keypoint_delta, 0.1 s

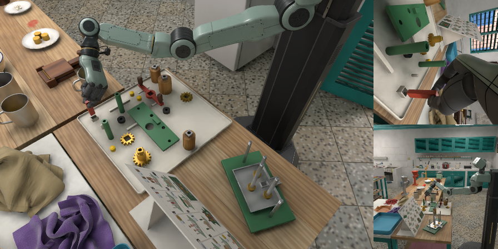R -373 714 665, -49 76 -42, 65 0 -76, 0, tips 20 43 148, 22 69 150, 8 54 76, -13 51 67. Base. Camera 823, 0 79 61, 100 0 0

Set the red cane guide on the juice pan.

R500489500t501512496i502489496m500500500r500500500 B500500500
